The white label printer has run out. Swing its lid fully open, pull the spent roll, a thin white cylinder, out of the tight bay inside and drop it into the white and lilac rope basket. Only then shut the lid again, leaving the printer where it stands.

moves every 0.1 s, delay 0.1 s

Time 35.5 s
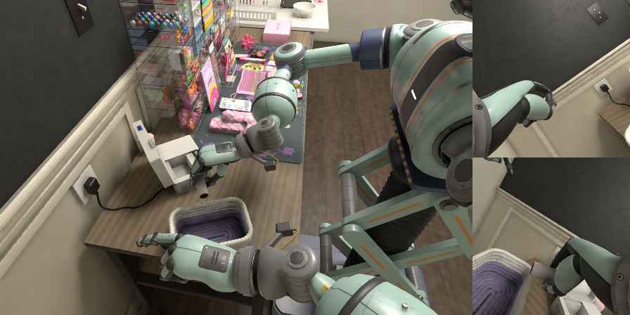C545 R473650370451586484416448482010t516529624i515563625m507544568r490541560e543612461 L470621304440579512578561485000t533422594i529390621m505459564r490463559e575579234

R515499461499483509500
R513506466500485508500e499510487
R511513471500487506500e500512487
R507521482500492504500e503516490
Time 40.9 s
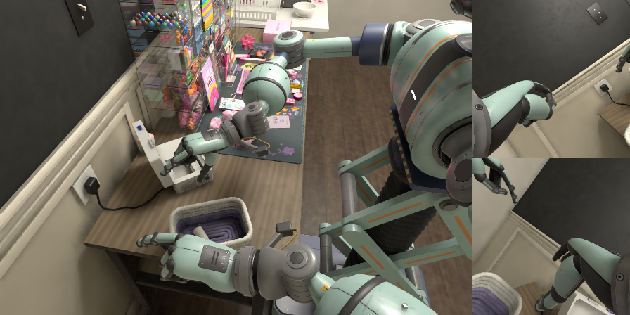C545 R463636369445580477426441469059t515496624i515597625m507543574r490540566e541603464 L470621304440579512577561485000t533422594i529390621m505459564r490463559e575579234

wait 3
Ri501501500m499500501
Rt500498500i502503500m499501512r500499505
Rt500495500i504506500m498514535r499501524
Rt500493499i505507499m498537546r498527550
Rt500494499m498557536r498554550
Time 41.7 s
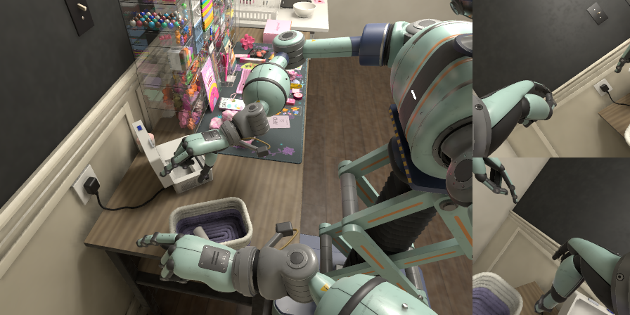C545 R463636369445580477426441469064t515494624i517601625m505545590r490538574e541603464 L470621304440579512578561485000t533422594i529390621m505459564r490463559e575579234

Rm500542516r498563528
Rm500525502r500537506
Rm500512499r500518497
Rr500507498
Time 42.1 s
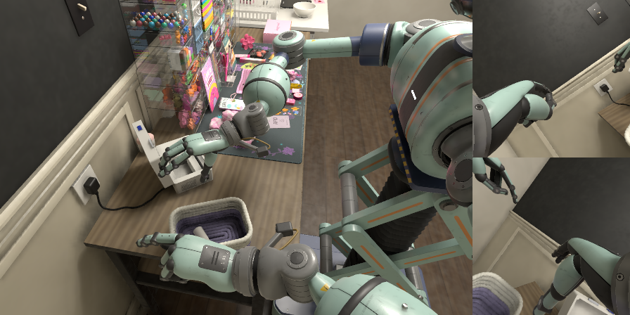C545 R463636369445580477426441469096t515488623i521606624m504601626r488601623e541603464 L470621304440579512578561485000t533422594i529390621m505459564r490463559e575579234

R500500502t500506502i500498501m500497500r500501499
R494500508500501500500t500508501i500495501m500495500r500495500
R487501516500502500500m500495500r500495500e501496504
R478502525500503500500i500495500m500496500r500495500
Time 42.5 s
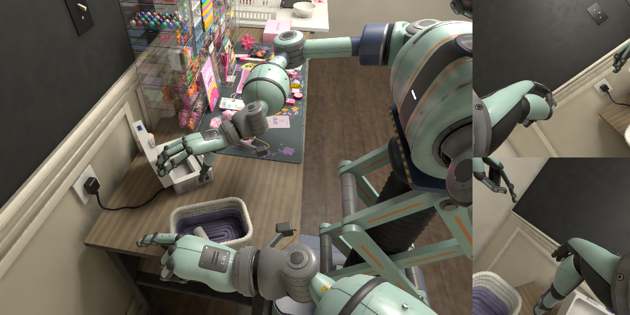C545 R462636370445580478425441470094t515493624i521603625m504601625r488603622e541603464 L470621304440579512577561485000t533422594i529390621m505459564r490463559e575579234

R472502531500504499500t500505501i500496501m500497500
R468503536500504499500t500516502i500490502m500494501
R466503538500504499500t500499500i501499500m500499500
R467504537501504499500e498495498
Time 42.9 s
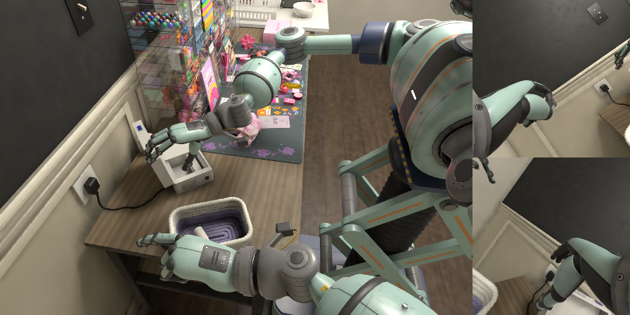C545 R449638385445581481423441474075t515505626i520593627m504596626r488598622e543601468 L470621304440579512578561485000t533422594i529390621m505459564r490463559e575579234

R471506534501504499500e497496495
R481512526500503500500m500501500e498505494
R492520517500502500500t500499500e500516493
R500525509e501522492
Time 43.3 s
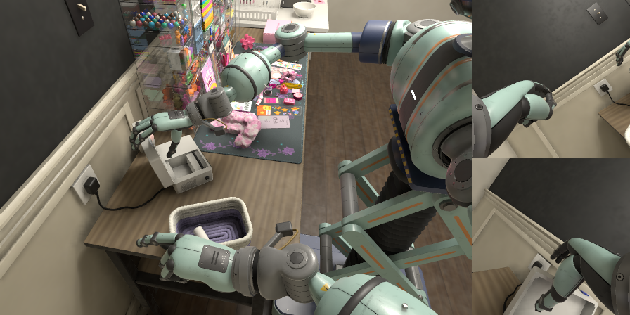C545 R438640397445582484422442477086t515496625i521597626m504597625r488598622e543600469 L470621304440579512577561485000t533422594i529390621m505459564r490463559e575579234

R505523504e501521492
R510517504e502515497
R513507505
R516500507
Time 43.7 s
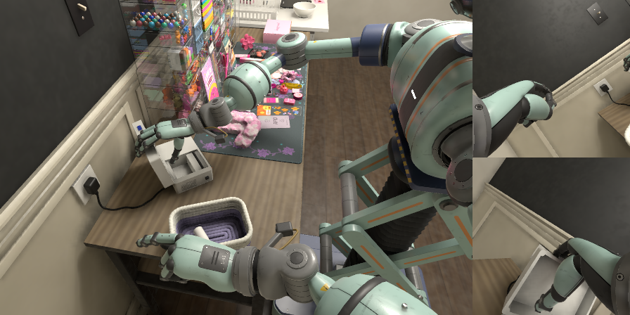C545 R439650401445582484421442478086t515496625i521597625m504597625r488599621e545607470 L470621304440579512578561485000t533422594i529390621m505459564r490463559e575579234

R519497509i499498500
R522497511r500496501
R524497512t500501500m500498500r500498501
R528498514t500504500i500499501m500496500
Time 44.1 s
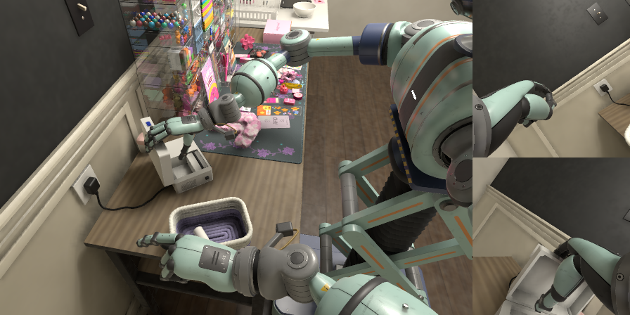C545 R446649404444582484422442478087t515496625i521598625m504597625r488599621e549607476 L470621304440579512577561485000t533422594i529390621m505459564r490463559e575579234

R530499515t500509501i500492501m500498500r500499500
R531501516t501524501i500484502m500494500r500497500e516502518
R530505516t501526500i500483501m500494500e516503516
R529510515t502535496i500480500m500490500r500494500e517508514
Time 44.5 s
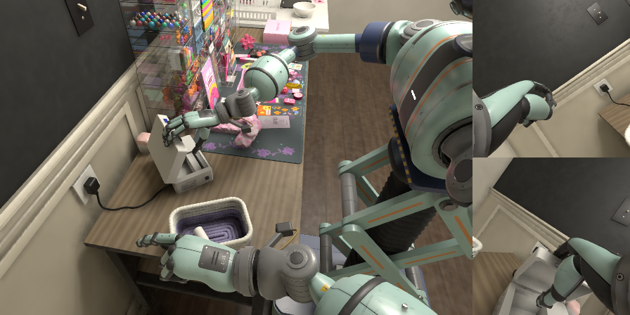C545 R457649410445582484421442478071t515507626i521590626m504594625r488597622e557608486 L470621304440579512577561485000t533422594i529390621m505459564r490463559e575579234

R526515513t502529494i499483499m500492500r500494500e516512511
R524520512t499482500i500507499m500497500r500491500e515514508
R521522511t498472500i500510498e514515506
R517521509t498469499i500509498e510514502
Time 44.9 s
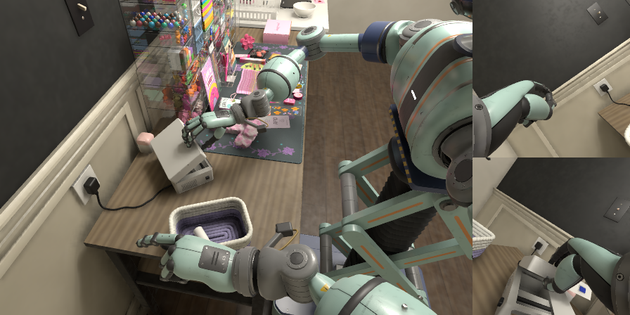C545 R469657417445582485421443478044t516524625i521581626m504584625r488588622e568613494 L470621304440579512578561485000t533422594i529390621m505459564r490463559e575579234

R513519506t499489499i500503499e507514499
R509516503t500500499i500499500e503511497
R506514502t500504501e501510496
R503513501e498509494
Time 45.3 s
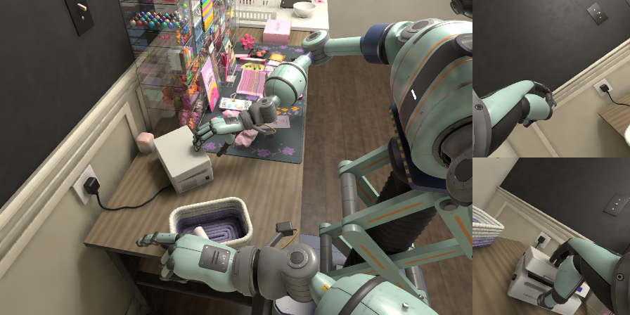C545 R474664419445582484421443477066t515505624i521587625m504585625r488586622e571617495 L470621304440579512577561485000t533422594i529390621m505459564r490463559e575579234

R502512501t500501500e497509493
R502514501i500499500e497509493
R502517500m500496500e497510492
R502519500e496510492
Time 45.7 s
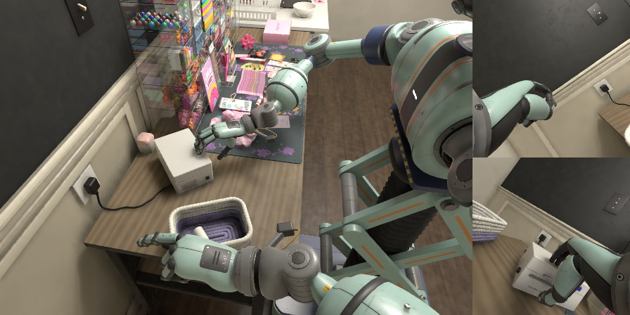C545 R475667420443581484422441477065t515508624i521587625m504589625r488586622e573620494 L470621304440579512577561485000t533422594i529390621m505459564r490463559e575579234

R501522500500500497500i500496501m500493501e495509492
R501521500m500491501
Ri500492501m500488501
Ri501490501m501486501r499496500
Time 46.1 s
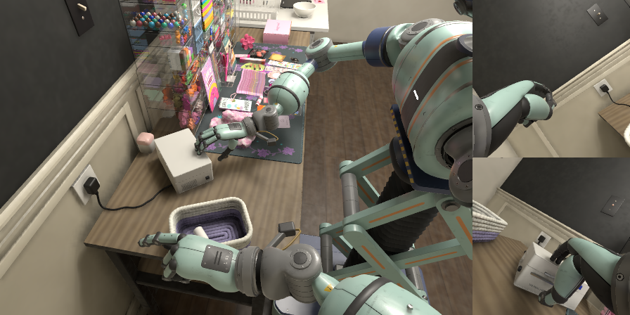C545 R475669420440579484424438478070t515508624i521591625m504593624r488589622e574623494 L471621304440579512577562485000t533422594i529390621m505459564r490463559e575580234

Ri501489501m501485501
R501519500i501489501m501484501r500496500
R503519501i500488500m500483500r500496500
R506519502i500487500m500481500
R509519502i500486500m500480499r500496500
